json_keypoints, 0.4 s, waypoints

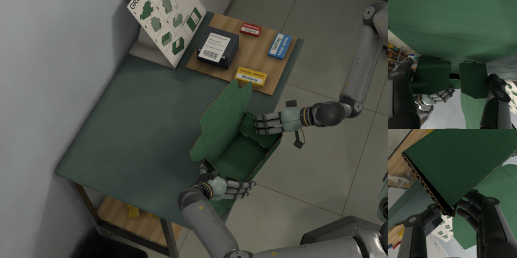R 514 -153 867, 86 17 -49, 19 77 61, 22, tips 0 -23 144, 23 20 147, 0 17 147, -23 15 146. L 555 53 838, -14 -75 -64, 98 -17 -2, 126, tips 0 82 141, 23 -81 143, 0 -82 142, -23 -91 136. Base. Camera 284 731 2371, 24 -45 -86, -92 -40 -5
{"right": {"points": [411.6, -173.9, 925.0, 510.5, -169.3, 854.0, 518.5, -137.2, 879.6], "thumb": [0.0, -22.9, 143.7], "index": [23.0, 20.0, 146.9], "middle": [0.0, 16.6, 146.6], "ring": [-23.0, 15.2, 146.0]}, "left": {"points": [572.3, 143.0, 915.0, 626.9, 40.2, 836.3, 483.1, 65.7, 838.9], "thumb": [0.0, 82.3, 140.9], "index": [23.0, -80.5, 143.3], "middle": [0.0, -82.1, 141.6], "ring": [-23.0, -90.7, 136.2]}, "base": [0.0, 0.0, 0.000]}

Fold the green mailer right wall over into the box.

{"right": {"points": [411.5, -173.5, 924.3, 512.0, -162.4, 858.4, 516.7, -143.1, 873.7], "thumb": [0.0, -18.8, 142.8], "index": [23.0, 13.9, 145.4], "middle": [0.0, 13.6, 145.5], "ring": [-23.0, 13.2, 145.5]}, "left": {"points": [572.3, 142.9, 914.9, 626.9, 40.0, 836.4, 483.1, 65.4, 838.9], "thumb": [0.0, 80.8, 141.6], "index": [23.0, -79.5, 143.3], "middle": [0.0, -81.7, 141.7], "ring": [-23.0, -90.0, 136.7]}}
